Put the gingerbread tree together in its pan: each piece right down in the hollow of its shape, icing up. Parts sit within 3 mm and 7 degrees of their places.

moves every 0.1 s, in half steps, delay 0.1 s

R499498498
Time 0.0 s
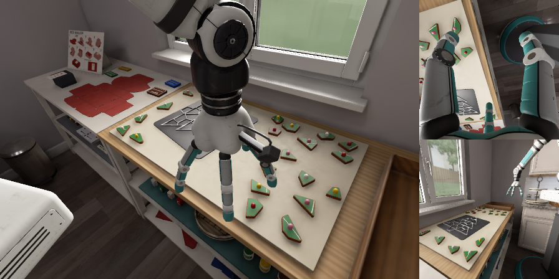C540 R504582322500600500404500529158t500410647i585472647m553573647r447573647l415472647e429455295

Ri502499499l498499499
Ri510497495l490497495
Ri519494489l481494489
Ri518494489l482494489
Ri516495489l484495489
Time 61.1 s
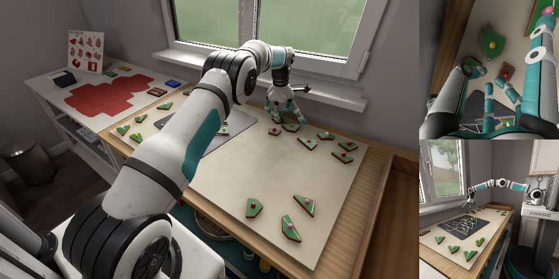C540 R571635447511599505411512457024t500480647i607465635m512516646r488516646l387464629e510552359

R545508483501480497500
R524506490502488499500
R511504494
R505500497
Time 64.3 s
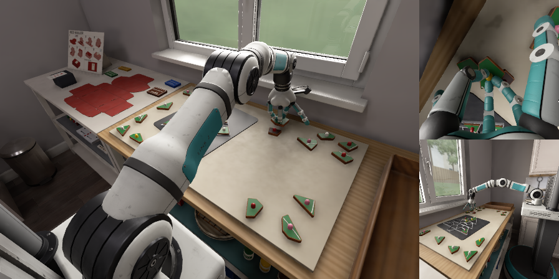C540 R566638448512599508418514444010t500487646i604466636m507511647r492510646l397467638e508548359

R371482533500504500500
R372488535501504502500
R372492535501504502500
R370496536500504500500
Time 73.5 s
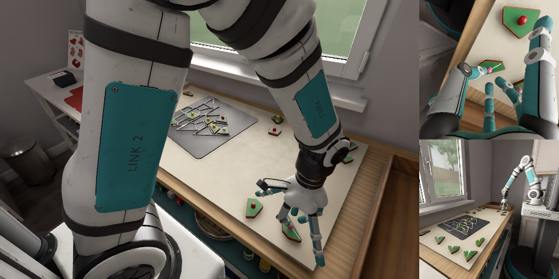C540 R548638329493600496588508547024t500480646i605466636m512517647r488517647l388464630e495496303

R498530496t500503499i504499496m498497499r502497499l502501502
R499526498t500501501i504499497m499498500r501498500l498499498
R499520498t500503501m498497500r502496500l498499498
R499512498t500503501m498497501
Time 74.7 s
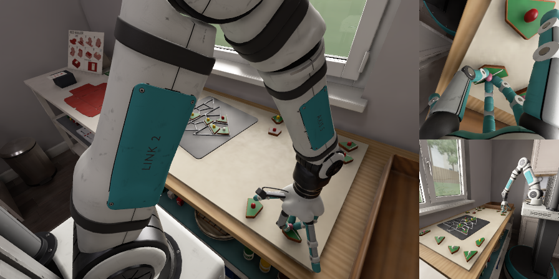C540 R548646328493600497588508547010t500486647i608465633m508510646r492510646l391465633e501499305

R496484505500498500500
R492476515500492500500i496501503r502497499
R480470540500482500500
R467466567500472500500
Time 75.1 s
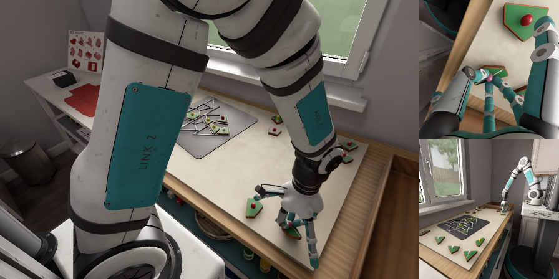C540 R547643330493600496587508549011t500486646i604466636m508511646r492511646l393465635e498498305

R453470592500460500500
R446474609500454500500
R443480615500450500500
R443484615501450502500
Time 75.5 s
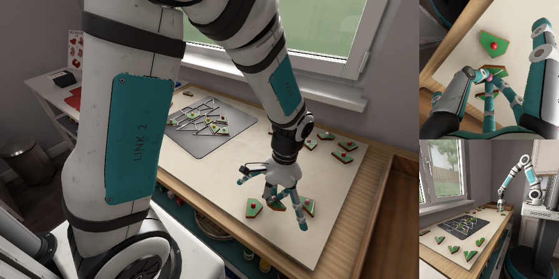C540 R538637349495600494570508571010t500486646i602466638m508511646r492511646l393465635e491497310

R441490616501450502500
R442492618501450502500
R442496618503450501500
R444498617503448501500
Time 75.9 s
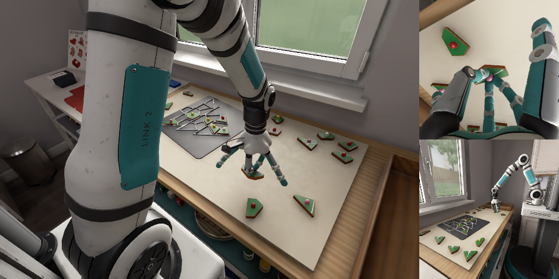C540 R525634375498600492538509592010t500486646i602466638m508511646r492511646l393465635e487499321

R443500615501448502500
R443500615501450502500
R444498617503450501500
R444498617503450501500
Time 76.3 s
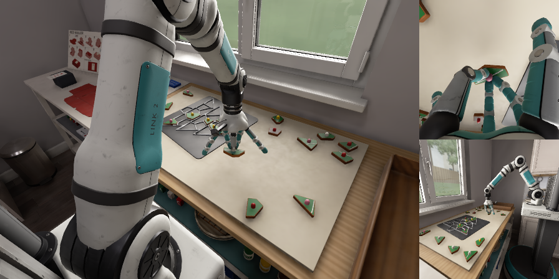C540 R513634401501600491500509600010t500486646i602466638m508511646r492511646l393465635e483505335

R443498615501450502500
R443498615501450502500
R443498615503450501500
R444498614503450501500
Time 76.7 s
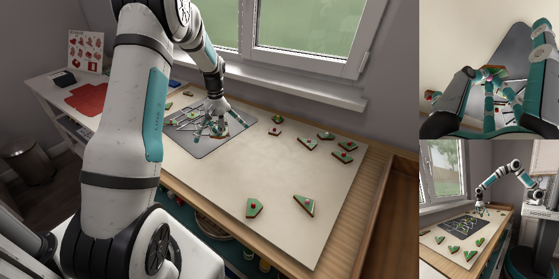C540 R498634431503600492458509590010t500486646i602466638m508511646r492511646l393465635e477519353

R444498613503450501500
R444500610502452499500
R451504600502458499500
R457508587503462501500
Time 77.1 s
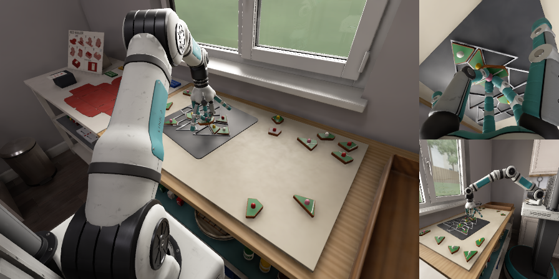C540 R488635453506600493431509572010t500486646i602466638m508511646r492511646l393465635e473532363

R470512568503470501500
R478516545503480501500
R488514524503490501500
R496508509502496499500
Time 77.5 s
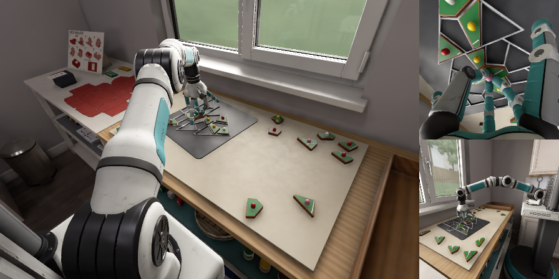C540 R480638469507600495416508554010t500486646i602466638m508511646r492511646l393465635e470551372

R498502501
hold
hold
Rt500502499m498497498l501500500
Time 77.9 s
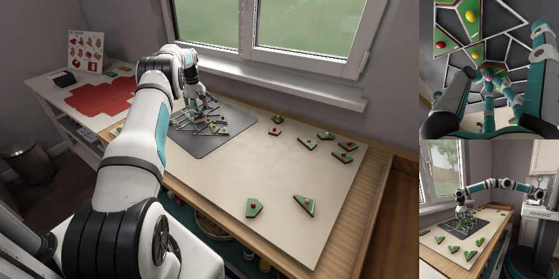C540 R479640470507600496415508553010t500486646i602466638m508511646r492511646l393465635e469554373

hold
Rl501501501
R503496496t500503499m498498499l504501503
hold
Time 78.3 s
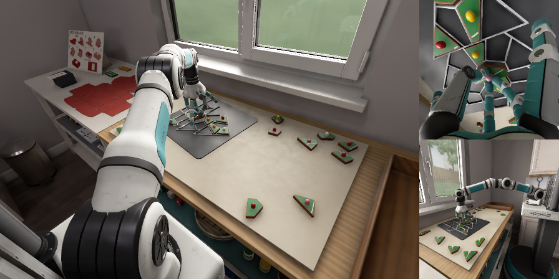C540 R479640470507600496415508553010t500486647i602466638m508510646r492510646l394466635e469554373

Rl503501502
hold
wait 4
R500502496
R497508495499502498500
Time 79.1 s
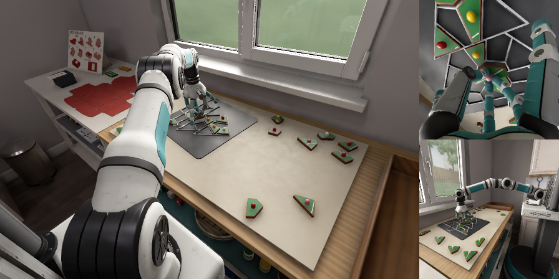C540 R480640470507600496415508553010t500486647i602466638m508511646r492510646l398467638e469554373

R497510495
R498510496500502500500
R501508497
R501508497
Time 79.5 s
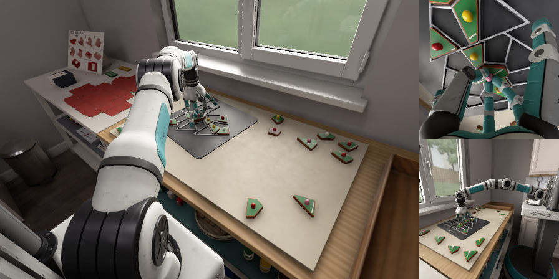C540 R479642470508600495416509554010t500486647i602466638m508511646r492510646l398467638e469556374

R500508496
R500506496
R501504497
R501502497
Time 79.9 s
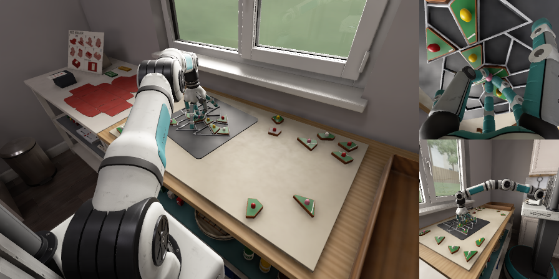C540 R479644470508600495416509554010t500486647i602466638m508511646r492510646l398467638e469557374

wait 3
Rt500502499m499499499r501499499
Rt500501500m499500500r500500501
R501496497t500499500m500501500r500501500
Rt500499500m501501500r499501500
Rt500499500m501501500
Rt500498500m501501500r499502500
R500494496t500495500i501500500m504505500r496505500
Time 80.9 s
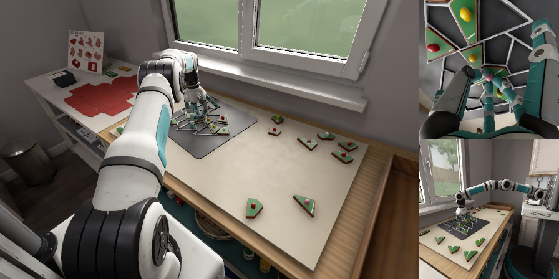C540 R479644470508600495416509554014t500484647i602466638m509512646r492512646l398467638e469557374

R498490496i506498496m504505500l495498496
R498484496t500497499i507498494m503504500l492497494
R501478497i507498494l492497493
R508474494500504500500l494498495
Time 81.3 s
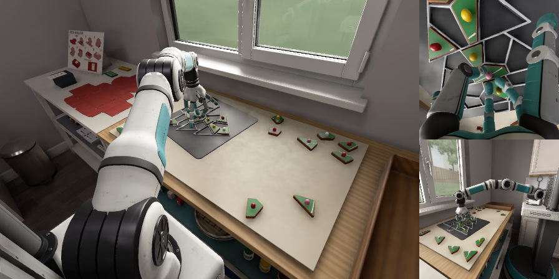C540 R479642470508600495416509554024t500480647i607465634m512516646r488516646l392465633e469556374

R517474489500510500500i506498494
R540476477500526500500i504499496l496499496
R566478466500544500500l498500498
R591482455500560500500i502499498l498500498
